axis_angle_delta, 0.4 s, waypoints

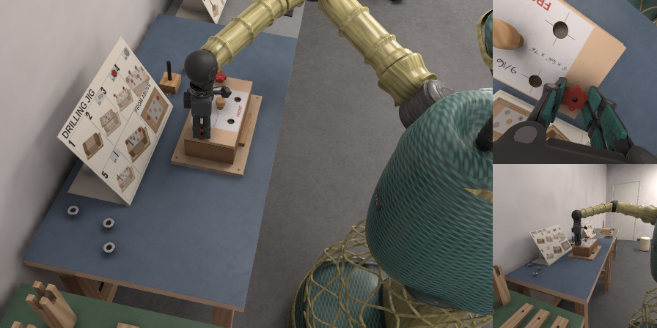R 683 -245 133, 0 0 -100, -13 99 0, 39. Base. Camera 560 636 1115, -2 -61 -79, -99 -7 7

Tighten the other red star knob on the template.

position: 0.0 -0.1 0.0; gripper: 0.0
